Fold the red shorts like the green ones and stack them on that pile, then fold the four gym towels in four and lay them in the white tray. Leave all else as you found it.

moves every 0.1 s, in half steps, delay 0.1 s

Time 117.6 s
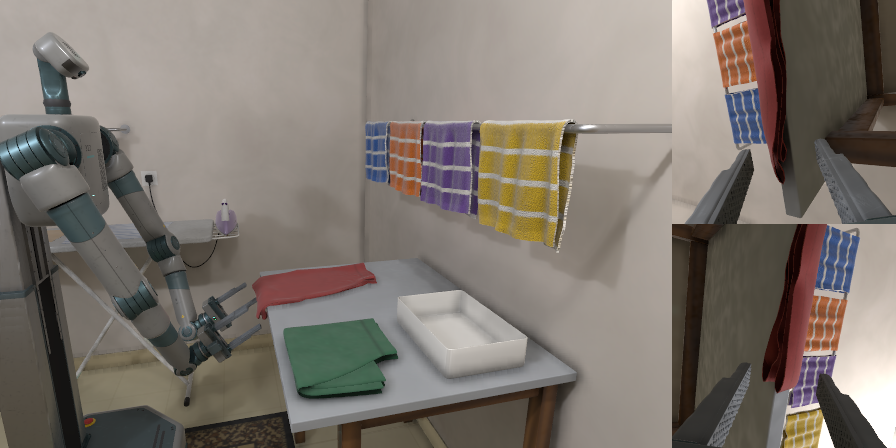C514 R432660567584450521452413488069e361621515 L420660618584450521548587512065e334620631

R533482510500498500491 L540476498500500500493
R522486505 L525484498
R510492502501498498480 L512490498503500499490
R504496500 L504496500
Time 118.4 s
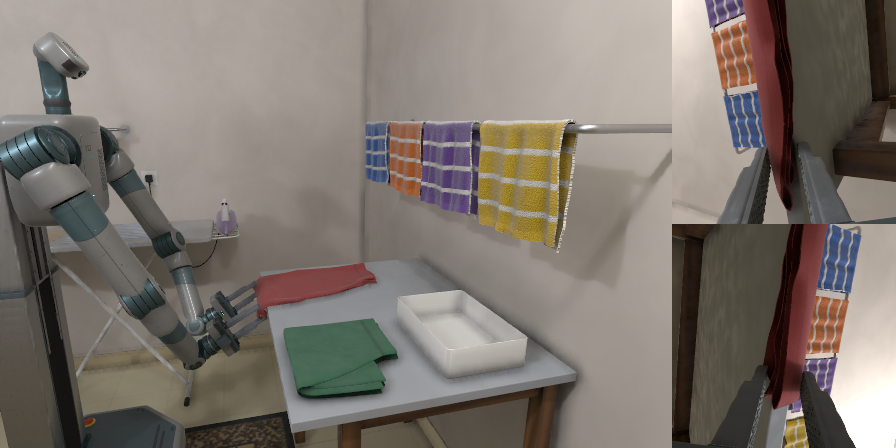C514 R439656569584450521452413488025e368618512 L428654618584450521548587512018e338617635

R500494500501500498490 L502494501500500500491
R500494500500500500490 L503496499
R500494500500500500492 L501496498500500500495
R501494498500500500493 L501496498
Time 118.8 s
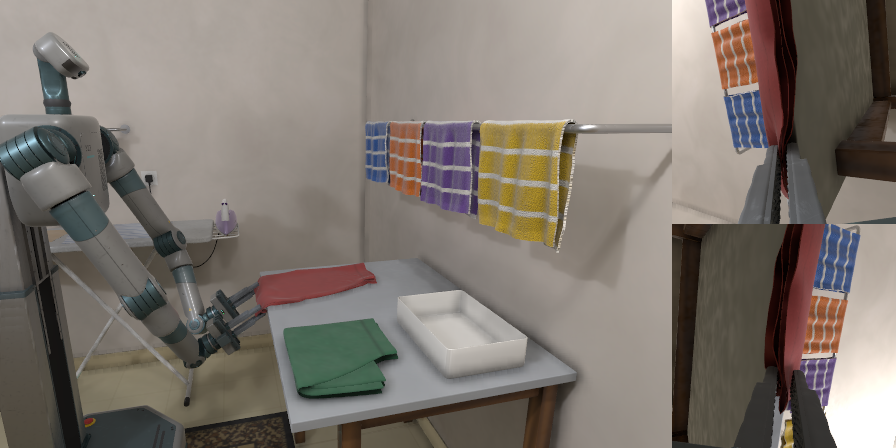C514 R440654569584450521451413488015e370618510 L428653618584450521548587512008e338617636

R501496498501500498495
R500498500 L500498500
L500500500
hold
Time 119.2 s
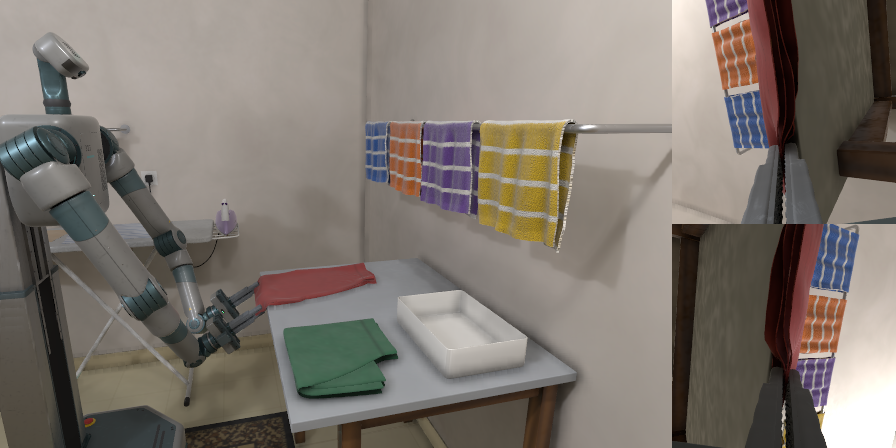C514 R440653569584450521451414488005e371618509 L428653618584450521548587512004e339617637

hold
hold
R500494500499500508500 L498494499498500506500
R496484498496500514500 L494486499496500514500
R495474496494500519500 L490476498494500519500
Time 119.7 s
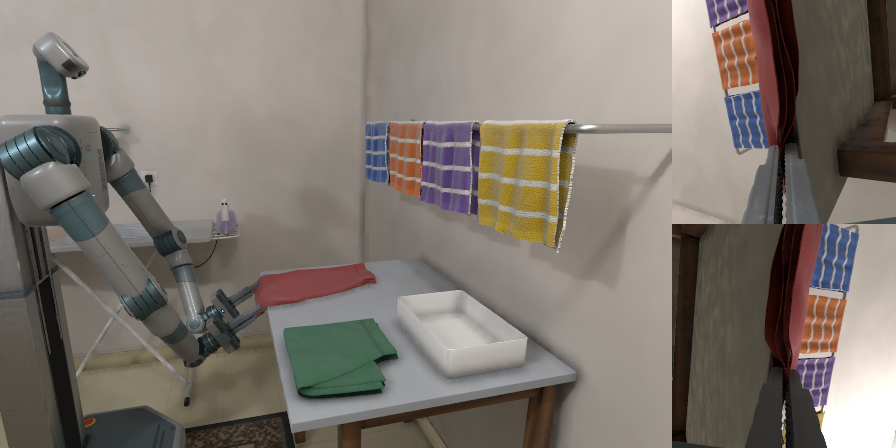C514 R439653569584450521452413488005e371618508 L428653618585451521548587512004e338616638

R493470495493498521500 L486470496495500522500
R491466496494498524500 L486466496494500524500
R491462496493498525500e551470426 L487464499493500525500e491462583
R493460497493500527500 L490462498493502527500e495460578
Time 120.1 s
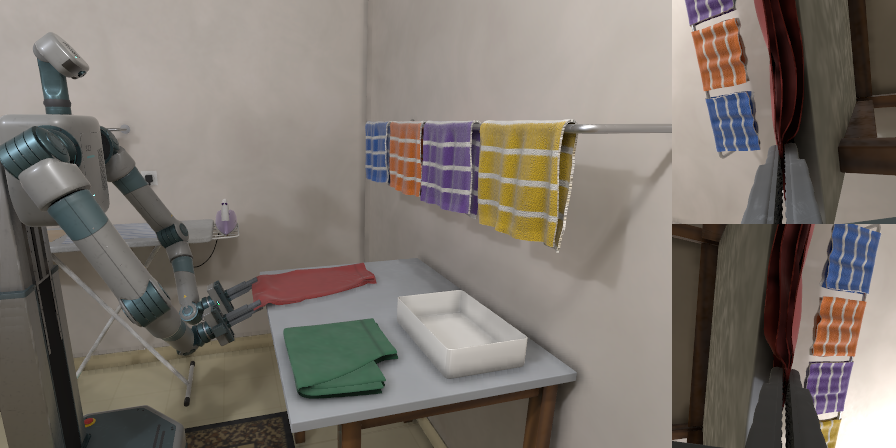C514 R439649568589461522462408491005e379615494 L427649618589461523537592509004e336612652

R497458497492500529500 L494460499492502529500
R499456497491500531500 L498456499492500529500
R503452499492500534500 L500452500493500532500
R504448500492500534500 L504448500492500534500
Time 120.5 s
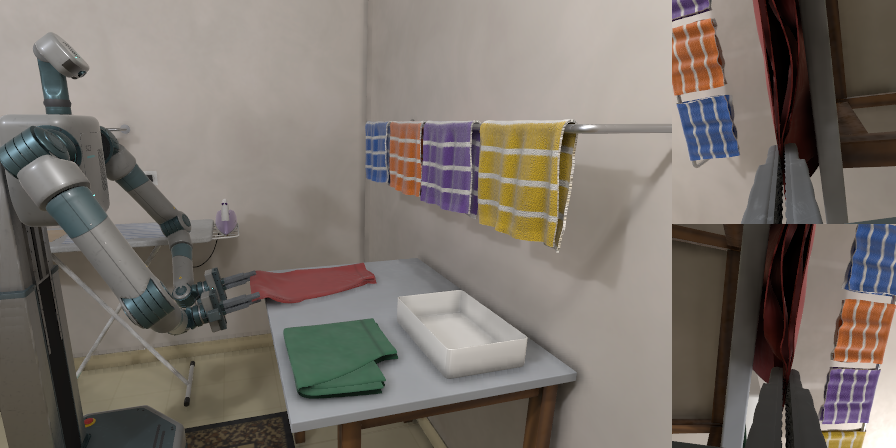C514 R438642568595480524481402495005e387609482 L426641618595481524519598505004e335606665

R506444501491500535500 L506444502491500535500
R506440501491500537500e545456465 L508442501489500536500e513446556
R507438503491500537500e549454473 L508440501488500538500e521442553
R510436502490500539500e549452482 L510436502490502539500e528440547
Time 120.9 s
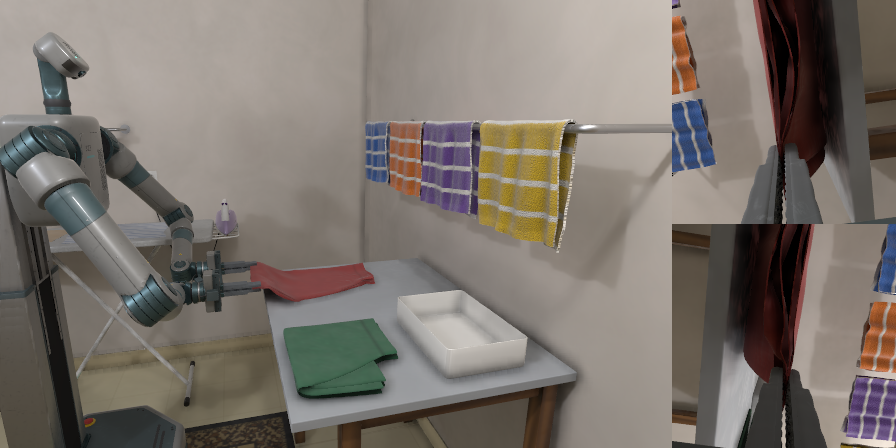C514 R439632568597503524503400500005e393603474 L427632618597503525498600500004e335598675

R510434502490500539500e549452488 L509434504490500539500e532440542
R510430502489500541500e550448495 L510430502490500539500e539436536
R510426502490500539500e553446503 L510426502489500541500
R514422502491500537500e554442512 L513422501490500539500
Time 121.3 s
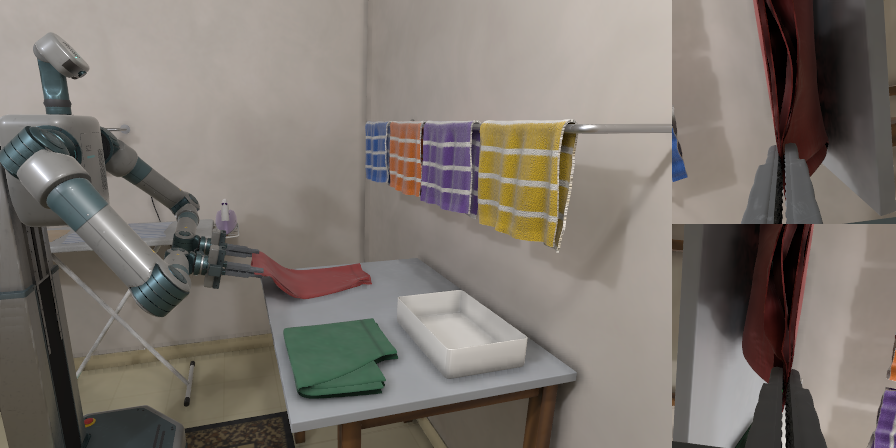C514 R441621569594527523526404506005e400595472 L429621619593526524474596494005e340588682

R516418503491500535500e556440517 L515418504491500535500
R522412505492500534500e557434524 L522414505490500533500
R524410506490500533500 L525410507490500533500
R525406507490500533500 L525406507490500533500
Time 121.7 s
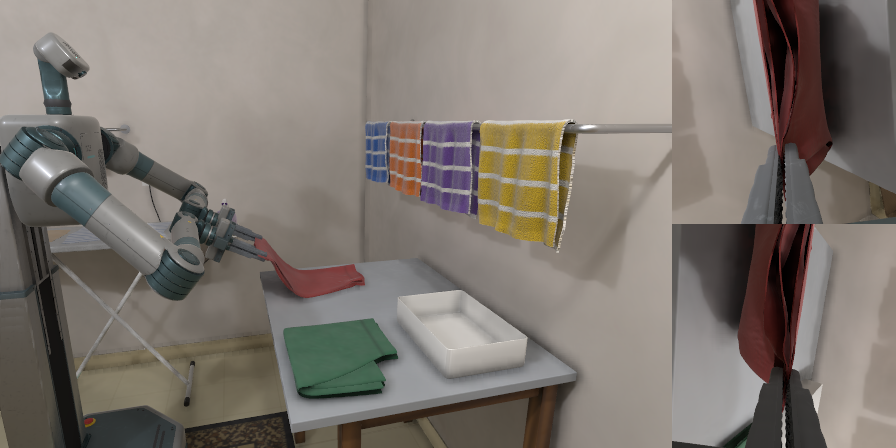C514 R445607569585547521546412511005e409586474 L432607620586547521454588489005e348576686

R527404507490500533500 L526404505492500534500
R525402507492500534500 L526402505492500534500
R524402506492500534500e551412539 L524402506492500534500
R520402504492500534500e553392534 L520402504490500533500
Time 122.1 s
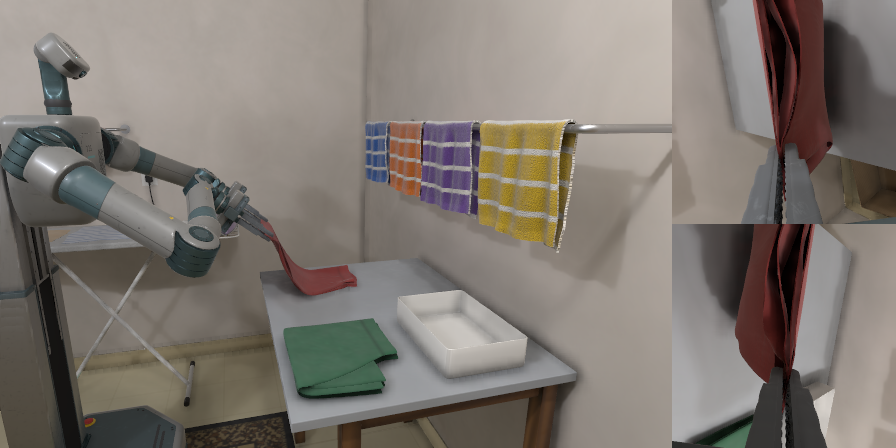C514 R450591571574564518562423515005e418574480 L437591621575564519438577485005e359562687

R515402504491500531500e555368528 L514402502491500531500
R508402501492500529500e552354516 L509402499492500529500e547400492
R502404501493500527500e544350510 L503404499493500527500e538382497
R501404498493500525500e533350503 L501404498493500525500e530366500
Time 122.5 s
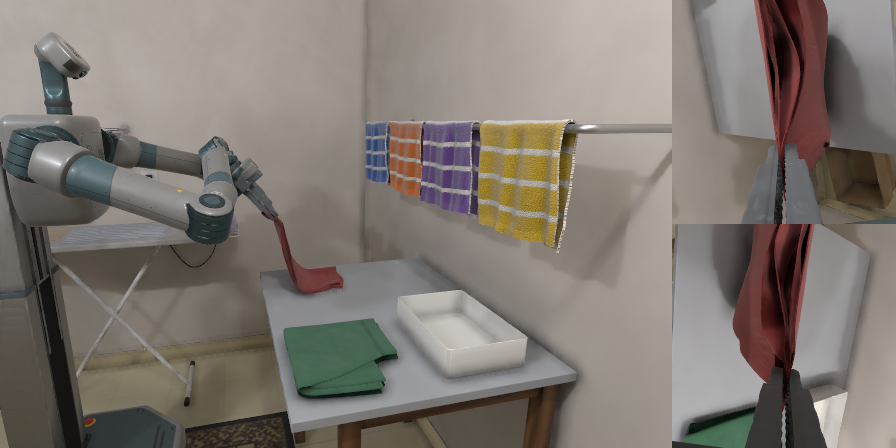C514 R453574572561578515575437519005e427554485 L441574622561577515425563481005e367547686

R499406497493500525500e523352501 L499406497493500525500e522358501
R499408497494500524500e514402502 L499408497494500524500e515368496
R498410499494500524500 L498410499492500523500
R498414499495500522500 L498412499493500521500
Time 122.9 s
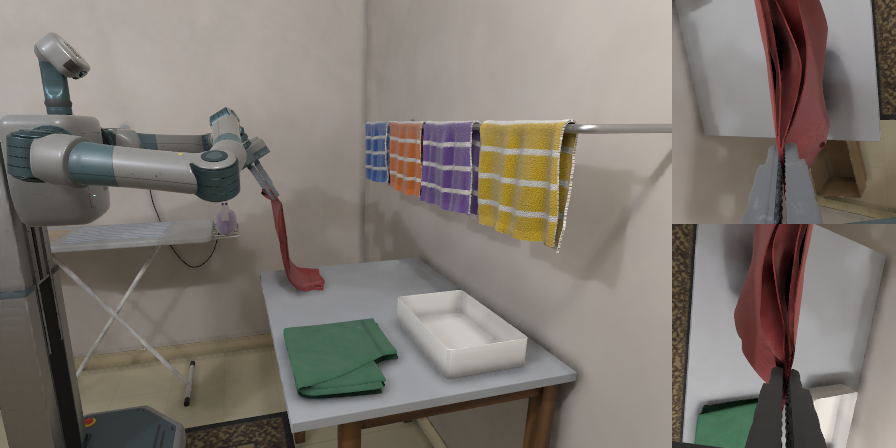C514 R454558572549586512584449521005e432531485 L441558622549586512416551479005e371525686

R498416499495500522500e493326486 L498416499493500521500e503392484
R498420499494500519500e484308476 L496420498496500520500e498382484
R496416494496502520500e476310475 L494420498497500518500e498394480
R494418493498502521500e473358493 L493422495495500517500e501416477
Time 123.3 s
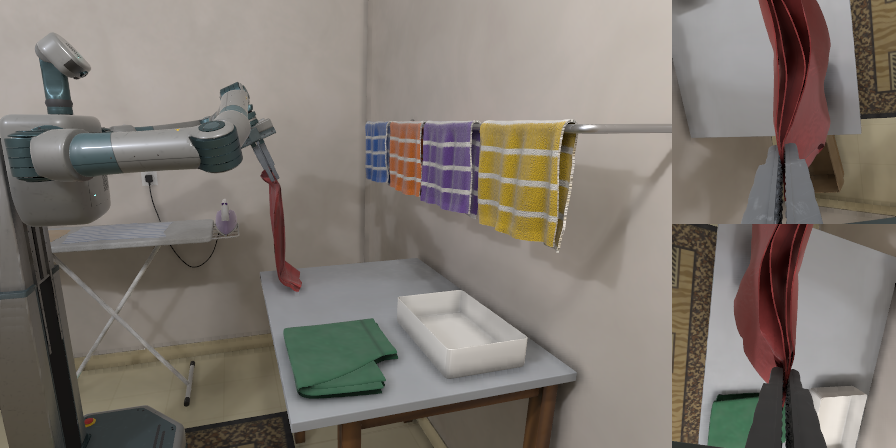C514 R454544572538592509589461523005e432511486 L442544622537592509410539478005e372507684

R495426496498500519500e476400505 L494428498495500517500e500424474
R498434499497500516500e478426515 L498434499496500515500e498422475
R496438498496500514500e480434517 L496438498496500514500e496426474
R494444498496500514500e479438519 L494442498497500512500e498438473
